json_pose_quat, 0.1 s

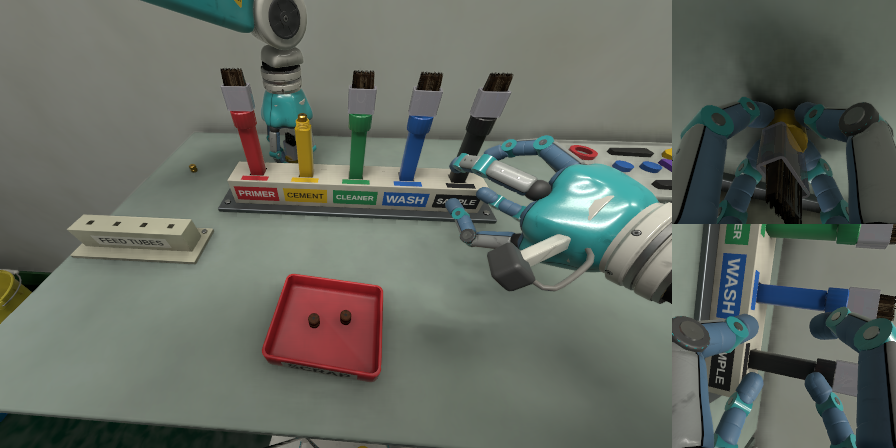R 402 -84 108, 78 56 -27, 56 -45 70, 49, tips 0 -31 123, 31 0 123, 0 31 123, -31 0 123. L 547 190 14, 0 1 -100, 96 -28 0, 25, tips 0 19 123, 18 0 123, 0 -19 123, -19 0 123. Base. Head 12 46. Camera 155 17 268, 68 15 -72, 22 -98 0
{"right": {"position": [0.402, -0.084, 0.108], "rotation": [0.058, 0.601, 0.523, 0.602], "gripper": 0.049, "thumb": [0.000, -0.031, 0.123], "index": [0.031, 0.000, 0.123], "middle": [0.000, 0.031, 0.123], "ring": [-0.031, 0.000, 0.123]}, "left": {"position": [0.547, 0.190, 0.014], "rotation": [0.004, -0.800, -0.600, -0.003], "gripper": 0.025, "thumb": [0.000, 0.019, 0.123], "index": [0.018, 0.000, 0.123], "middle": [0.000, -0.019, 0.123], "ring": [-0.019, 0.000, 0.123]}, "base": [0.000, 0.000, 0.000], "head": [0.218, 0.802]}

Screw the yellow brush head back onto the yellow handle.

{"right": {"index": [0.032, 0.000, 0.123]}, "left": {"gripper": 0.007, "thumb": [0.000, -0.002, 0.111], "index": [-0.012, 0.000, 0.103], "middle": [0.000, 0.011, 0.103], "ring": [0.009, 0.000, 0.104]}}
